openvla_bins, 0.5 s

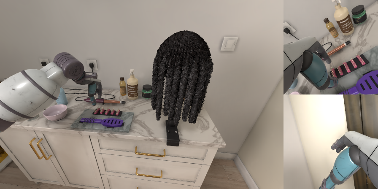R 582 -119 71, 20 14 97, 90 -41 -13, 119, tips 21 -14 152, 30 130 154, 6 130 155. L -255 26 684, 0 88 48, -10 48 -87, 31, tips 22 -23 153, 22 -93 154, 8 -54 93. Base. Head 6 29. Camera 484, 0 -88 -48

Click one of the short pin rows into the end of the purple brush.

128 128 128 128 128 128 255 128 128 128 128 128 128 128 128 128 180 157 159 129 123 126 65 128 128 128 128 128 128 128 128 128 128 128 128 128 128
